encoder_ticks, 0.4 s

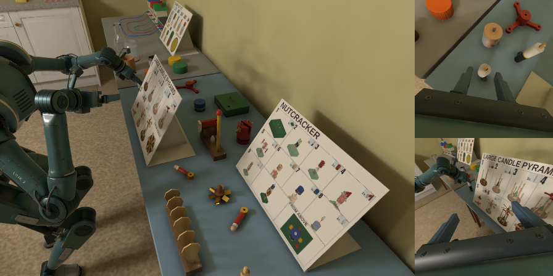R joints 31 34 8 142 -100 92 2, 378 -152 1023, 55 73 -41, 81 -58 6, 110. L joints 54 44 -49 109 -146 99 67, 548 274 850, 55 25 -80, 42 -91 0, 45. Torso joints 266. Base. Camera 414 -1028 1474, 29 73 -62, 93 -37 0
2404,2430,2144,3666,911,3093,2070,110,2667,2552,1493,3294,383,3176,2813,45,266,0,0,2048

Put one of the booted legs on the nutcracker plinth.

2404,2430,2145,3666,912,3093,2070,110,2651,2547,1472,3232,362,3110,2801,45,266,0,0,2048
